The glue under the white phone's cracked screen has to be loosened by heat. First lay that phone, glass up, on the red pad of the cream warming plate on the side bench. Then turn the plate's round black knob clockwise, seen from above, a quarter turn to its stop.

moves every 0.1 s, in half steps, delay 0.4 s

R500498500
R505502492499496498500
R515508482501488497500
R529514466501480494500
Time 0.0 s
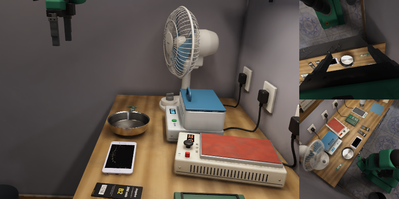C520 R430534470500600500501500600110e390428449

R542522453502470492491
R545526447501464490500
R551528445503462489500
R551528445503464489500
R552530443503462489500
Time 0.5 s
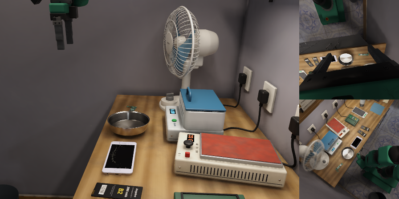C520 R434536466502600501493500600110e393429446

R549532442503462489500
R550534444505462490500
R549534446505462490500
R549534446505462490500
R547536446506464491500
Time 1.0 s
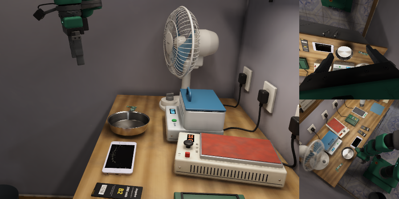C520 R447544451510599505460499592101e406433432

R549536446506464491500
R549536449508462490500
R546540448509462492500
R544542450507462493500
R543544452507462493500
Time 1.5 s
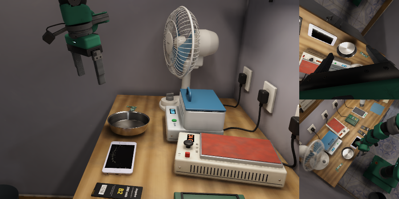C520 R461556435514598516428499570101e420441410

R542546453509464495500
R539550453509464495500
R538554455509462495500
R530562458508462498500
R526566463508466498500e541568498
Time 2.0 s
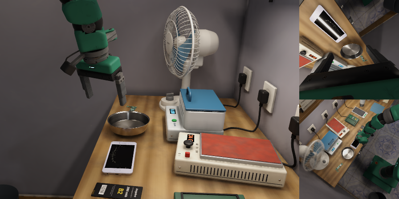C520 R474567423512595528408499540101e432457385

R522568470505472497500e551552514
R517566478502480499500e546546518
R510552489e533534515
R504532495
R499514498
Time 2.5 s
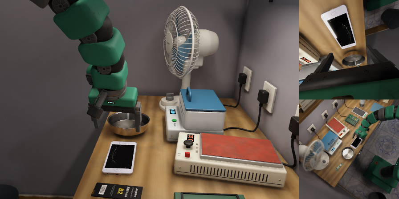C520 R482581413503592540401499510101e438479373

hold
R500496500499500498500
hold
R500504500
R501518502
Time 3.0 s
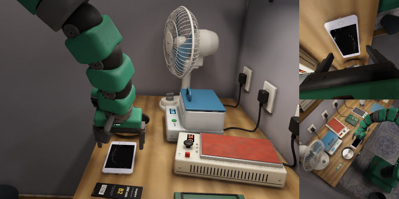C520 R484594410500591541400499501101e446487376

R501528502501500497500e513520502
R499530503e514518501
R497522499
R500512500
hold
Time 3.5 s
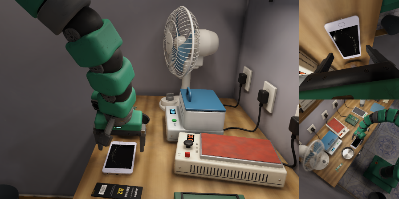C520 R485596410501591541400500501101e446489377

hold
R499498498500500500469
R499498498
hold
hold
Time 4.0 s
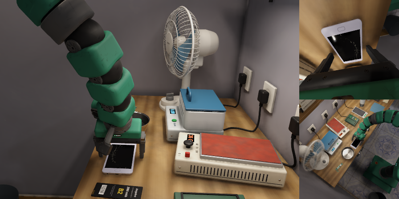C520 R485601410501591541400501501101e449492377

hold
hold
R500496500500500500490
hold
R498494501
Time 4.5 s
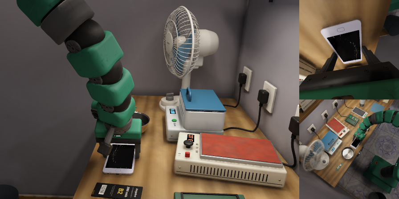C520 R485601410501591541400501501077e449492377

R498492501
hold
hold
hold
hold
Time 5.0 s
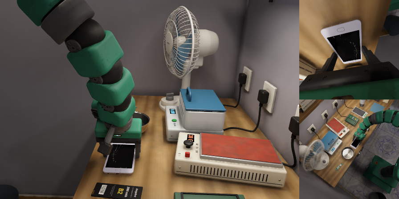C520 R485601410501591541400501501077e449492377

hold
R500478500
R502458499500504500500
R509446499500516500500
R518442498500528500500
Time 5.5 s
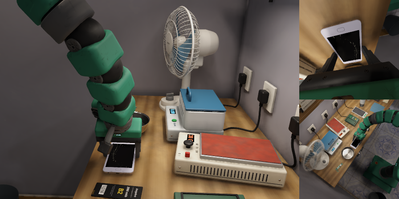C520 R485601410501591541400501501077e449492377

R528442499500536500500
R534446498503538501500
R545454496502538499500
R552458494500538500500
R557464493499538498500
